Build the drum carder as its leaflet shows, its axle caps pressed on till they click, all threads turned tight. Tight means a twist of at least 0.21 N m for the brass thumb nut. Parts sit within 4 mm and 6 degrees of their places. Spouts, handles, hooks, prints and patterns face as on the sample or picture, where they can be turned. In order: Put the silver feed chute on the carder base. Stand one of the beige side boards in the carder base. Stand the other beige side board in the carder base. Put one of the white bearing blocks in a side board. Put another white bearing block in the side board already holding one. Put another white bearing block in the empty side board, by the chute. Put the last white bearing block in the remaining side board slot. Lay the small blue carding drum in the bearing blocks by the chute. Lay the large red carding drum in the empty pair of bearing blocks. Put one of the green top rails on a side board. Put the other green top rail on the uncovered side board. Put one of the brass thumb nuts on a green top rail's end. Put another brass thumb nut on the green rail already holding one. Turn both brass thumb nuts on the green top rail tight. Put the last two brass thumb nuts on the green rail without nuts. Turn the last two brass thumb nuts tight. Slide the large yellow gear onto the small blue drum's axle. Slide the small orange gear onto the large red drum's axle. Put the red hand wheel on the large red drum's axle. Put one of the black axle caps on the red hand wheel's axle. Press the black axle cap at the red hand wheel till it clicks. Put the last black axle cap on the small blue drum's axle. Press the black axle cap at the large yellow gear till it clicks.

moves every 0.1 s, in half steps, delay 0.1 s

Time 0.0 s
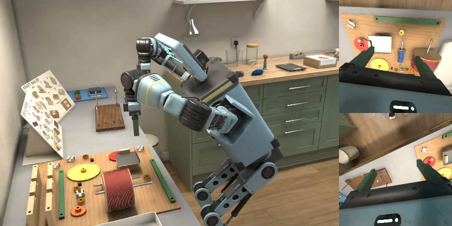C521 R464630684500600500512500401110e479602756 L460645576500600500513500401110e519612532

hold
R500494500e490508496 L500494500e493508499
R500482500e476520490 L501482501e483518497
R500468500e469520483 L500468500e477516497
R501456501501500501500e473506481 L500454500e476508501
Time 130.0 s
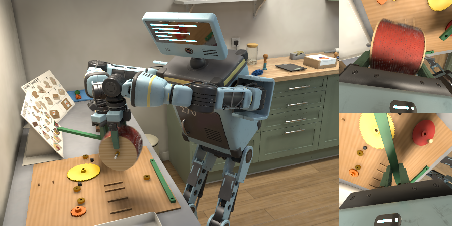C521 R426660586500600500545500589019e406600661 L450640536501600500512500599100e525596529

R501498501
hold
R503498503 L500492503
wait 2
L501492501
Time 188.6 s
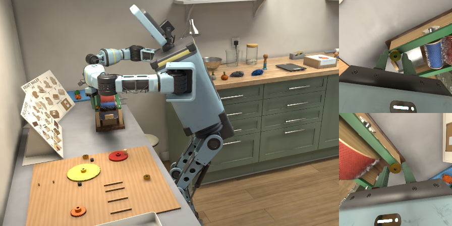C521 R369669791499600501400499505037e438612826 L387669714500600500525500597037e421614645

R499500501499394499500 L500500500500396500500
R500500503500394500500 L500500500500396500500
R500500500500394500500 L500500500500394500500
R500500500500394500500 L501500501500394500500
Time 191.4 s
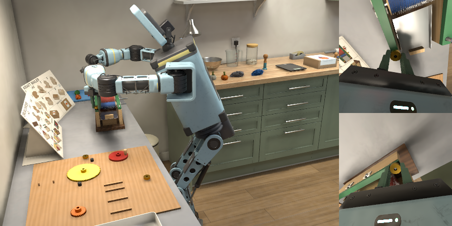C521 R368669791500600500530500596027e438611826 L387670714500600500587500452027e421615645

R500502500500606500500 L500500500500606500500e499494501
R500502500501606501500 L500500500500606500500
R500502500500606500500e499494499 L500500500500606500500
R500502500500606500500 L500500500497606500500
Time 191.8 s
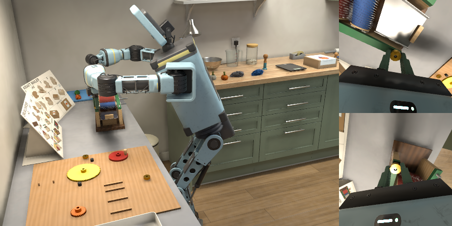C521 R368669791500600500593500538027e438611826 L387670714500600501518501402027e421615644

R500502500501606501500 L500500500497606500500
R500502500500604500500 L500500500500606500500
R499502501500604500500 L500500500499606499500
R499502501501606501500 L500500500499606499500
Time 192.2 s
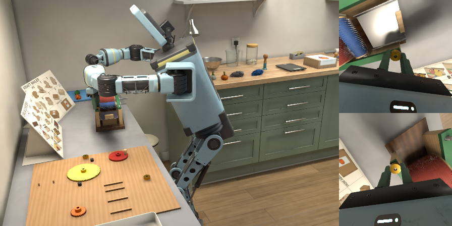C521 R368669791500600500596500472027e438611826 L387670714500600500452500412027e421615645

R499502501500600503500e501492501 L500500500500598500500
R499502501499564501500 L500500500500562500500
L500500500500524500500
hold
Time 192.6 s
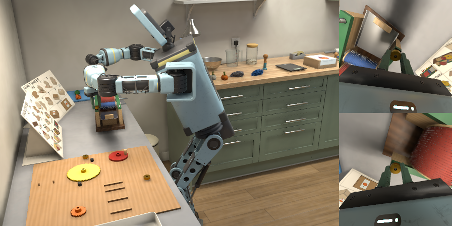C521 R368669791500600500572500431027e438610826 L387670714500600501417500444027e421615644

hold
R499502501501496501510 L500500500500496500510
R500502500501486501500 L500500500500486500500
R500500500500450500500 L500500500500450500500
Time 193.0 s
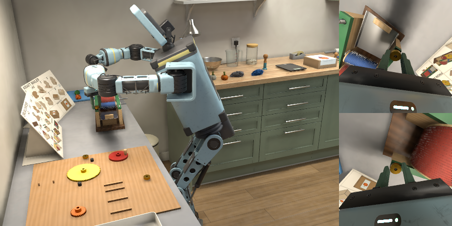C521 R368669791499600500575501434037e438610826 L387670714500600501420500440037e421615644

R500498500499414499500 L500500500500414500500
R499500499500398500500 L500500500500398500500
R500500497500394500500 L500500500500396500500
R501500499500394500500 L500500500500394500500
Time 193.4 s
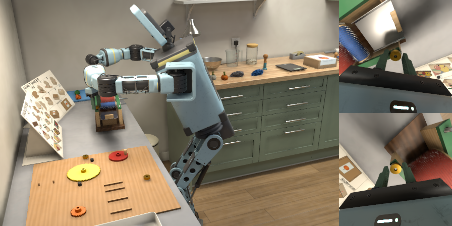C521 R368669790500600500600500507037e438611826 L387670714500600500486500401037e421615645

R500500500500394500500 L500502500500394500500e500494500
R500500500500394500500 L500502500500394500500
R500500500501396499500 L500500500500394500500
R500500500501396499500e503496500 L500498500501394501500
